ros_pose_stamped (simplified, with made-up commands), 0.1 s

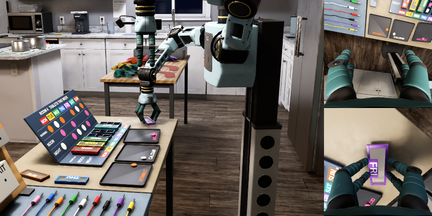R 362 -273 26, 0 0 -100, -93 -36 0, 36, tips 19 -27 130, 19 26 130, -19 26 131, -19 -26 130. L 358 311 400, 0 0 -100, 0 -100 0, 112, tips 19 66 131, 19 -66 131, -19 -66 131, -19 66 131. Base. Camera 343 1523 572, -3 -96 -26, -100 3 -1
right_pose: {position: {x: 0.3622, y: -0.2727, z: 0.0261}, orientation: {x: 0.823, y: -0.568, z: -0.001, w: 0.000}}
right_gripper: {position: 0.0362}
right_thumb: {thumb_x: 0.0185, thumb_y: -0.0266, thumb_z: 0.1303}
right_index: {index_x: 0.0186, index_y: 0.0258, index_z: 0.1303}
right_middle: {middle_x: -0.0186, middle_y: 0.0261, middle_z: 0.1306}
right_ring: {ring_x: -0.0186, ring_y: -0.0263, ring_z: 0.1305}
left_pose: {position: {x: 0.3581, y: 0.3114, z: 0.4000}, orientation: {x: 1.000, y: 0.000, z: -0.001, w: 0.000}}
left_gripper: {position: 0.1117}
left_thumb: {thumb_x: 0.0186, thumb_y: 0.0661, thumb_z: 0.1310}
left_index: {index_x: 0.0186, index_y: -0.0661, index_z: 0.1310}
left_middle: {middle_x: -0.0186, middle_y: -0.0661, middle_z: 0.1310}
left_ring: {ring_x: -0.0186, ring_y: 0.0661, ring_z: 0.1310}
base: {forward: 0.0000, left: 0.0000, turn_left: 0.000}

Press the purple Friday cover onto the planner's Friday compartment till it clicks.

right_pose: {position: {x: 0.3619, y: -0.2731, z: 0.0266}, orientation: {x: 0.823, y: -0.568, z: -0.001, w: 0.001}}
right_gripper: {position: 0.0212}
right_thumb: {thumb_x: 0.0185, thumb_y: -0.0202, thumb_z: 0.1293}
right_index: {index_x: 0.0186, index_y: 0.0143, index_z: 0.1276}
right_middle: {middle_x: -0.0186, middle_y: 0.0153, middle_z: 0.1284}
right_ring: {ring_x: -0.0186, ring_y: -0.0144, ring_z: 0.1277}
left_pose: {position: {x: 0.3582, y: 0.3117, z: 0.3998}, orientation: {x: 1.000, y: 0.000, z: -0.001, w: 0.000}}
base: {forward: 0.0001, left: 0.0000, turn_left: 0.000}
